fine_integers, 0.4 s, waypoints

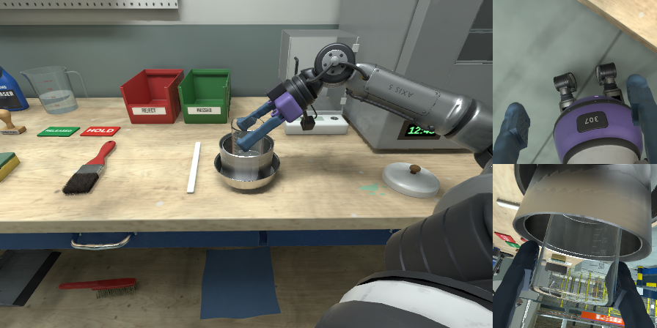R 427 -394 112, 54 56 -63, -72 69 0, 72. L 445 -9 296, 0 0 -100, 0 -100 0, 100. Camera 101 -63 347, 58 -59 -56, -72 -70 0
42663,-39393,11240,-9009,21008,4263,7232,44469,-871,29586,31413,3,0,10000

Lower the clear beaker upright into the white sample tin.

42651,-39389,11236,-9011,21005,4255,10000,44516,-911,29587,31415,3,-4,10000
